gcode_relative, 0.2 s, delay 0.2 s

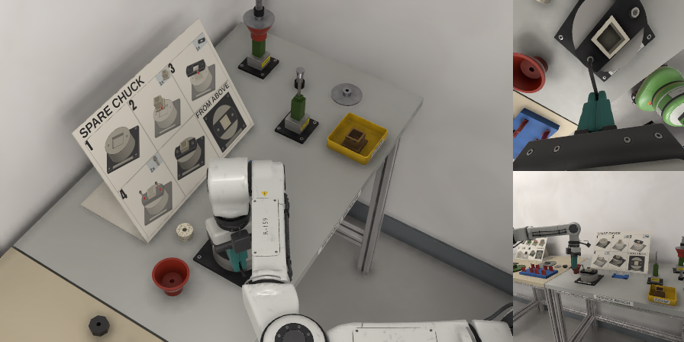R 812 -256 99, -7 12 -99, -89 -45 1, 4. Base. Camera 725 520 1320, 4 -64 -77, -100 -7 0

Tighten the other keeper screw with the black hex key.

G91 G1 X-4.1 Y-2.6 Z0.5 A0.1 B0.0 C4.0 S0.0
